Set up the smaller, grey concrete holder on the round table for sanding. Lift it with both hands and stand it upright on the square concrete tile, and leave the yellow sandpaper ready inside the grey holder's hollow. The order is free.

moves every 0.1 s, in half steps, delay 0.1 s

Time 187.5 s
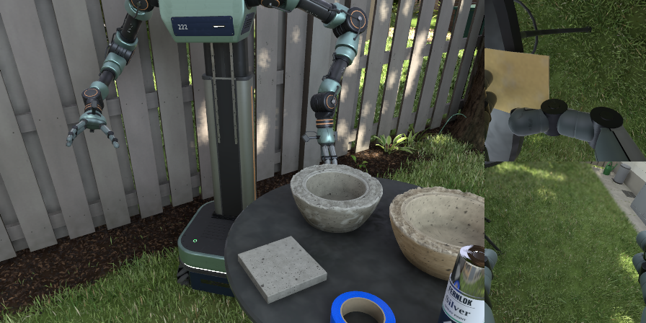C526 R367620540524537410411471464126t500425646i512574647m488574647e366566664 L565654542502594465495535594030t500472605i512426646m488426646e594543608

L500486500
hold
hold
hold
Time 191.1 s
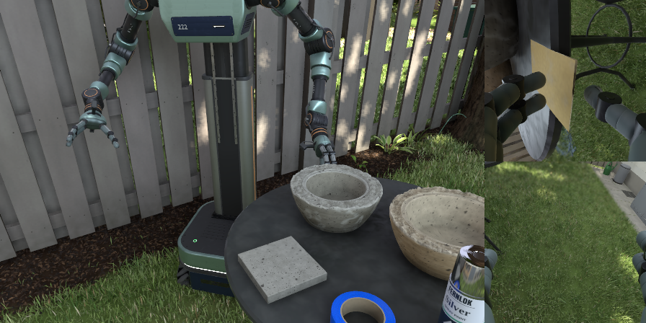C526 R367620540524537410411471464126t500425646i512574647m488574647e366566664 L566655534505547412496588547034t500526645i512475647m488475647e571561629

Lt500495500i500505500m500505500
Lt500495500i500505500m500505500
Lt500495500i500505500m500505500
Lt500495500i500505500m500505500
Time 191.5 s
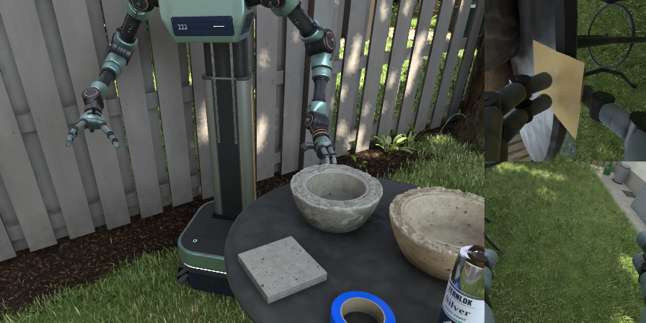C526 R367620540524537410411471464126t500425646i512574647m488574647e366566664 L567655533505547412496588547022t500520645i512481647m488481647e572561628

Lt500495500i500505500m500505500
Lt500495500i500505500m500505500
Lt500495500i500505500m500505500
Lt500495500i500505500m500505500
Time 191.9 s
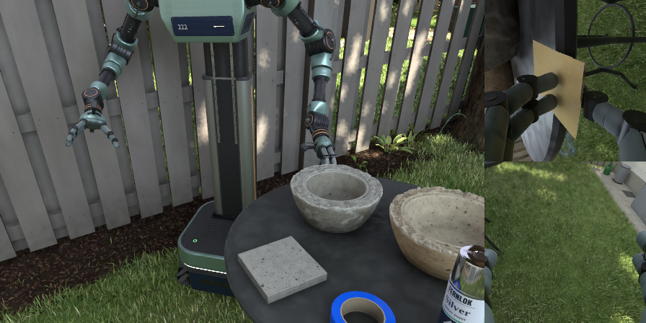C526 R367620540524537410411471464126t500425646i512574647m488574647e366566664 L567655533505547412496588547011t500514645i512486647m488486647e572561628

Lt500495500i500506500m500506500
Lt500495500i500507499m500506499
Lt500495500i500508499m500507499
Lt500495500i500503499m500508499
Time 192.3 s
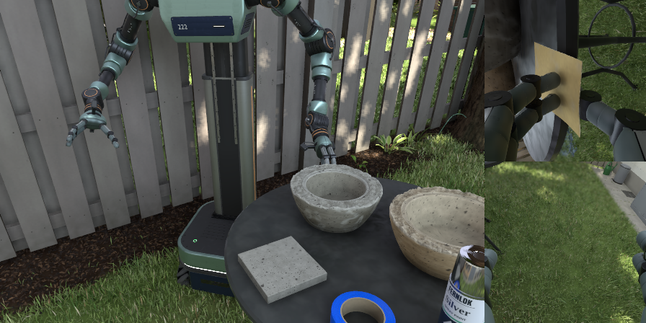C526 R367620540524537410411471464126t500425646i512574647m488574647e366566664 L566654533505547412496588547003t500508645i512488648m488489648e572561628

Lt500495500m500503499
Lt500497499i500507498m500506498
Lt500494497i500510497m500509497
Lt500493496i500512496m500511496
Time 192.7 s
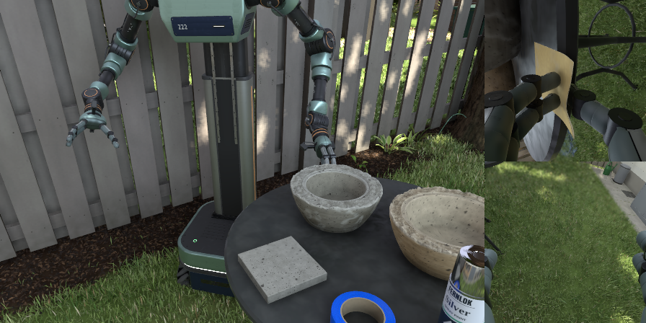C526 R367620540524537410411471464126t500425646i512574647m488574647e366566664 L566654533505547412497588547000t500504646i512488648m488489648e572561628

hold
Lt500492496i500512496m500511496
hold
L500494498
L500480498
L502466498
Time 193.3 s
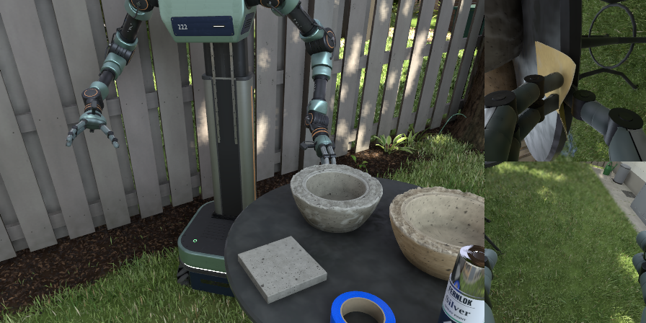C526 R367620540524537410411471464126t500425646i512574647m488574647e366566664 L566653533505547412496588547000t500504645i512491648m488491648e572560628

L502454500t500492496i500509496m500510496
L500448500
L500446500
L500452498
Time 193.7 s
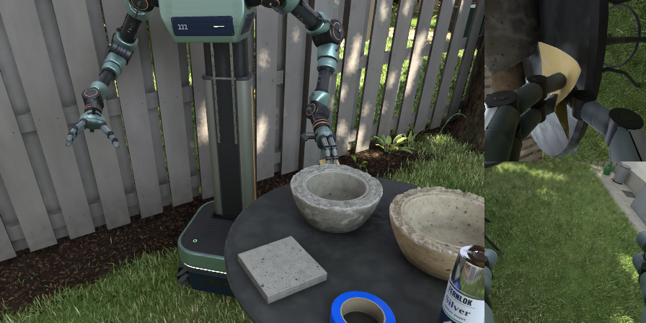C526 R367620540524537410411471464126t500425646i512574647m488574647e366566664 L567644533505547412496588547000t500504645i512493647m488492648e579553628

L500462500
L500478500
L500492500
hold
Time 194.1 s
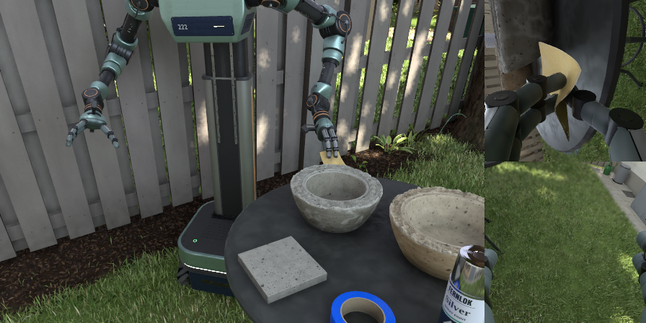C526 R367620540524537410411471464126t500425646i512574647m488574647e366566664 L567637533505548412496588547000t500504645i512493647m488492648e585546626

L500498500
L500498500
L506484492494494498500
L513464480488486496500
L519444465484478497500
L522430453482472497500
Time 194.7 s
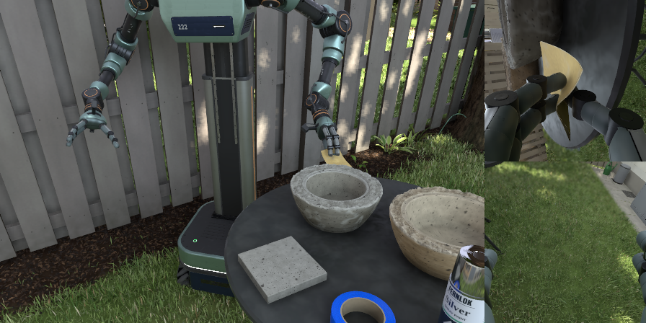C526 R367620540524537410411471464126t500425646i512574647m488574647e366566664 L568634531510544411495590543000t500504645i512493647m488492648e585545626

L516424443488470496500
L506426436494468498500
L486432424504474502500
L467446419516482505500
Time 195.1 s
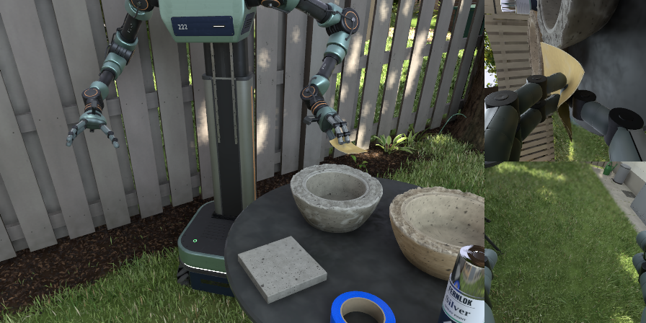C526 R367620540524537410411471464126t500425646i512574647m488574647e366566664 L572619520529536411489593534000t500504645i512493647m488492648e590544617

L451456416526492505500
L445468418530500507500
L447474418534506507500
L453476417536510507500
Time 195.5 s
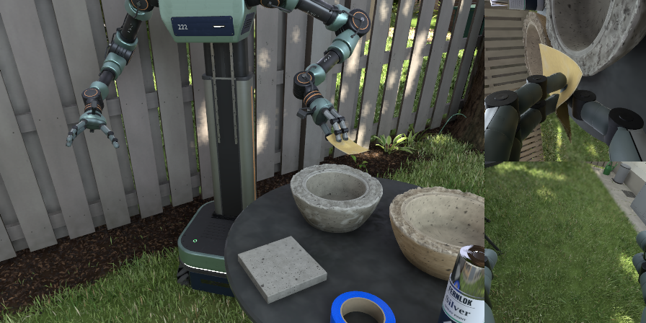C526 R367620540524537410411471464126t500425646i512574647m488574647e366566664 L564610502534550420483586547000t500504645i512493647m488492648e595544598

L463478415536510509500
L475482419536508511500
L484486426534508513500
L488488434535506515500
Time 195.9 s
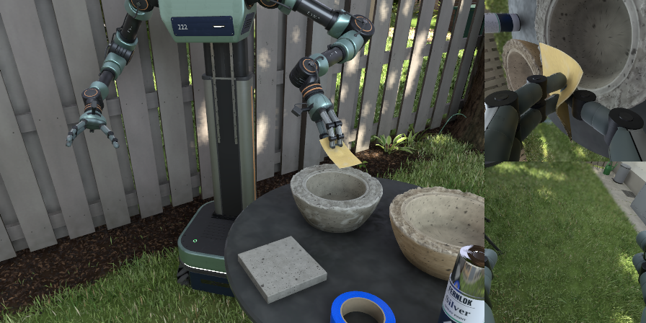C526 R367620540524537410411471464126t500425646i512574647m488574647e366565664 L556606485526571434481570569000t500504645i512493647m488492648e592549582

L490492450529504517500
L491496464523504515500
L495498482512502510500
L498498494
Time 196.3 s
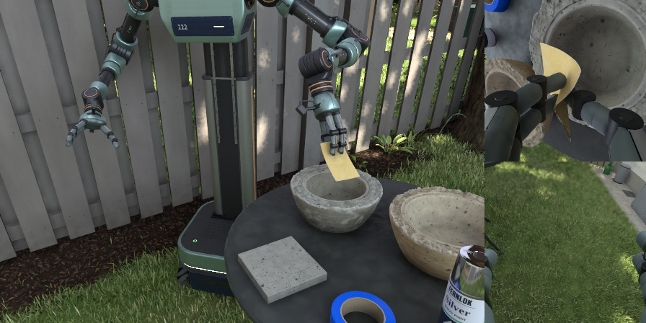C526 R367620540524537410411471464126t500425646i512574647m488574647e366565664 L554605473515585450477552582000t500504645i512493647m488492648e585556571

L500498502500500500500
hold
hold
L500516502
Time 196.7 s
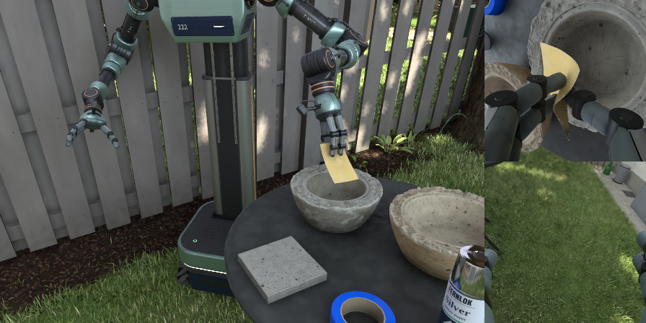C526 R367620540524537410411471464126t500425646i512574647m488574647e366565664 L554605473513587452477550583000t500504645i512493647m488492648e584557570

L500534500
L498546500
L498550502
L498548502
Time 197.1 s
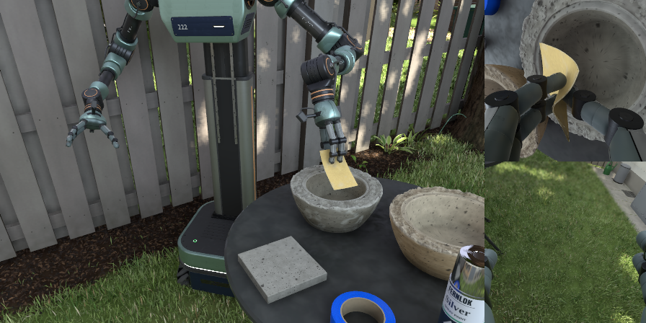C526 R367620540524537410411471464126t500425646i512574647m488574647e366566664 L553611472513587452477550583000t500504645i512493647m488492648e581562572

L498546502
L500540502
L500536502
L500528502
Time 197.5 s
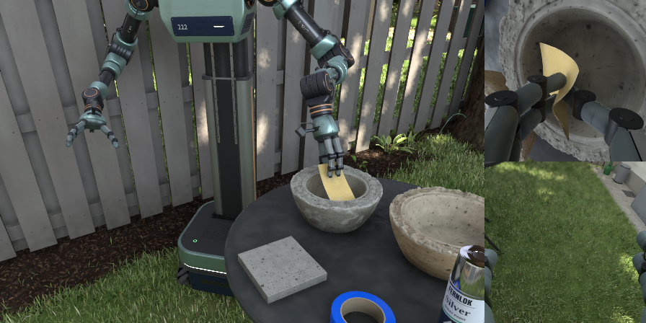C526 R367620540524537410411471464126t500425646i512574647m488574647e366566664 L553621472513587452477550583000t500504645i512493647m488492648e575569574

L500522502
L500510502
hold
hold
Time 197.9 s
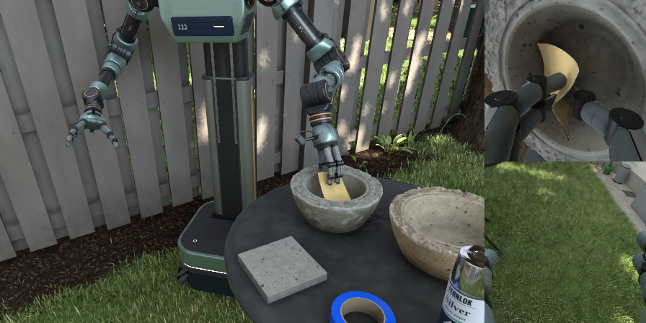C526 R367620540524537410411471464126t500425646i512574647m488574647e366566664 L553626472513587452477550583000t500504645i512493647m488492648e572571575

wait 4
L502496504
hold
L500498502
hold
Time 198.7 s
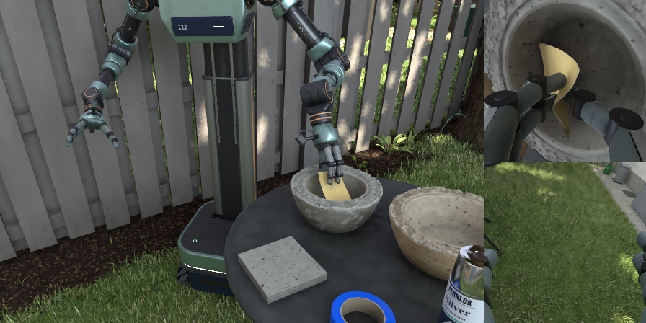C526 R367620540524537410411471464126t500425646i512574647m488574647e366566664 L553626473513587452477550583000t500504645i512493647m488492648e573571575

hold
hold
Lt500494497i500506497m500507497
Lt500503499i500499498m500500498
Lt500513500i500490499m500491499
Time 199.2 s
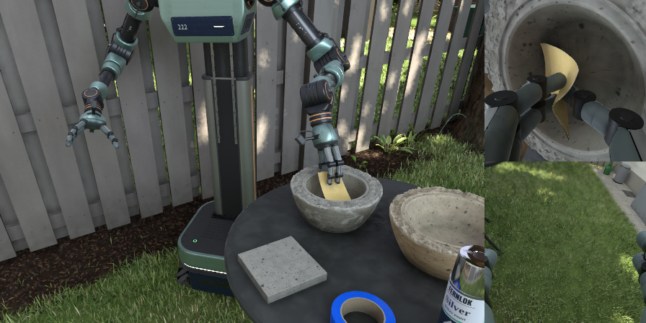C526 R367620540524537410411471464126t500425646i512574647m488574647e366566664 L553626472513587452477550583000t500504645i512493647m488492647e572571575

Lt500517501i500487500m500488500
Li500488501
Lt500507500m500494500
Li500498500
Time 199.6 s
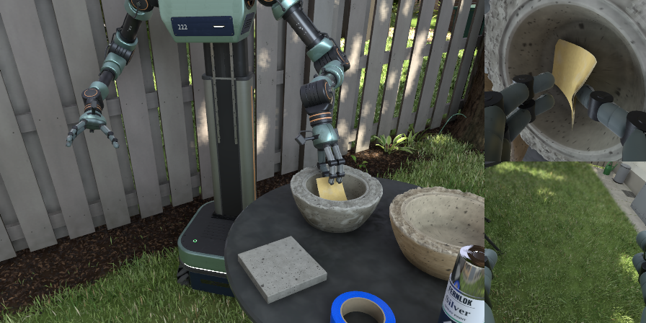C526 R367620540524537410411471464126t500425646i512574647m488574647e366566664 L553626472513587452477550583022t500520646i512481647m488481647e572571575

hold
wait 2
L498480508t500508500i500492500m500492500
L496462512t500517500i500483500m500483500
L494446510500496502500t500524500i500476500m500476500
